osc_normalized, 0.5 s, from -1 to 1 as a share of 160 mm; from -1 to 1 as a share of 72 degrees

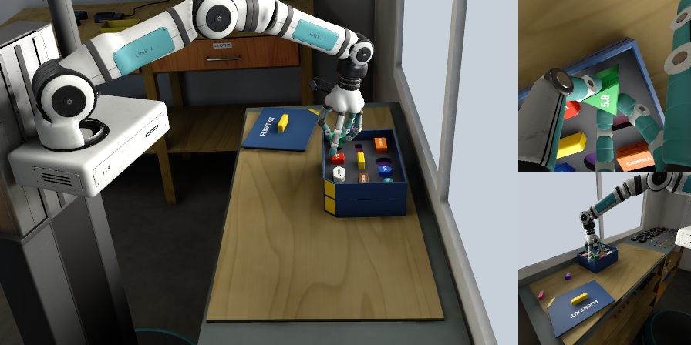R 498 509 919, -20 -6 -98, 86 47 -20, 22, tips 0 -18 146, 97 -31 142, 12 15 147, -12 16 146, -89 -29 145. Base. Camera 927 -915 1708, -37 78 -52, 92 38 -8

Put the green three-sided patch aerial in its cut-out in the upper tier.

[-0.006, 0.003, -0.073, 0.006, -0.009, -0.040, 0.90, 0.000, 0.000, 0.000, 0.000, 0.000, 0.000, 0.000, 0.000, 0.000, 0.000, 0.000, 0.000, 0.000, 0.000, 0.000, 0.000, 0.000, 0.000]
